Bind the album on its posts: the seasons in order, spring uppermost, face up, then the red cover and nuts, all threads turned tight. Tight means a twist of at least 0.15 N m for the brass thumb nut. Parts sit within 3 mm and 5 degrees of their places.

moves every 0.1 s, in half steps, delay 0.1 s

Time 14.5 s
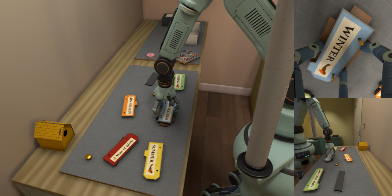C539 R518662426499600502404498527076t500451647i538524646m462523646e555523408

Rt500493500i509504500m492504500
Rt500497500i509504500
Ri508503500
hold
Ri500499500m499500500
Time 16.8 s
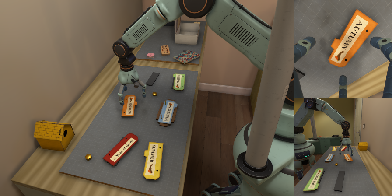C539 R476651444499600501400499504112t500436646i555532647m444532647e541541411

R480500508
hold
hold
hold
R501520498
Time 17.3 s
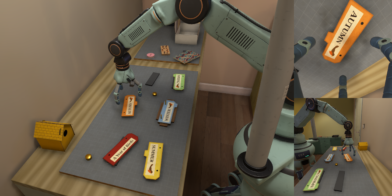C539 R473651445499600501400499504113t500436646i555532647m444532647e540543411

R500538496498500499500
R500548496
R501546498
R503540499
R501528498
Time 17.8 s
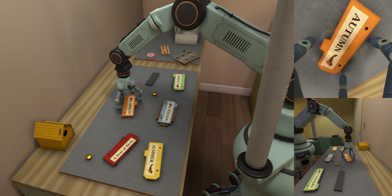C539 R474662444499600500400499504113t500436646i555532647m444532647e537550413

R500514500
hold
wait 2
Rt500507500i491494500m510495500
hold
Ri496497500m504498500
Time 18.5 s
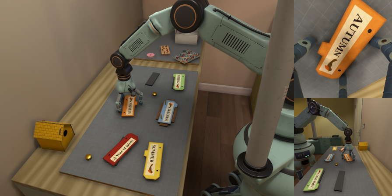C539 R474664444499600500400499504104t500439646i552530647m449530647e537551413

Ri497498500m503498500
Ri498499500
Rt500501500
Rt500504500
Rt500503500i496498500m504497500
Rt500507500i490494499m510494499
Rt500511500i485491499m515491499
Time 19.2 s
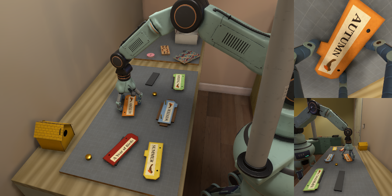C539 R474664444499600500400499504090t500444646i545526646m456526646e537551413

R500494500t500513500
R500484500t500512499i491492499m507494499
R500474500t500509500i497493500m500497500
R500470500t500507500i500493500m497497500
R501476498t500505500i501494500m497498500
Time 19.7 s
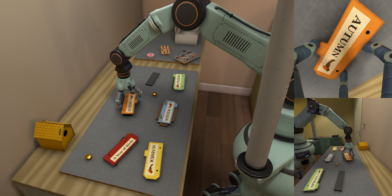C539 R474659444499600500400499504084t500444647i541526647m460525646e538548412

Rt500505500i501496500m497498500
Rt500504500
R499500502i501497500m498499500
Rt500504500i501498500m498499500
R510496498
R529488492t500503500m498500500
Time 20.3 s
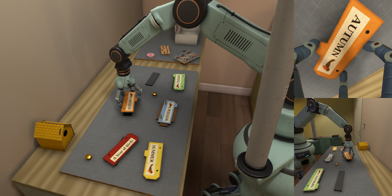C539 R474657444499600500400499504087t500444647i542526647m459525646e539546412

R552480485500504500500
R576476477500508500500
R594480473500512500500m498499500
R601488472498514499500
R603496473498516499500
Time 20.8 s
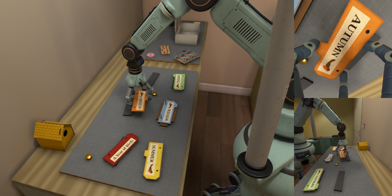C539 R492653439498600501401498511088t500444646i543526647m458526646e550529410

R605502472498518499500
R604506471499516497500
R598508473499514497500
R582506478499510497500
R560504483498506499500
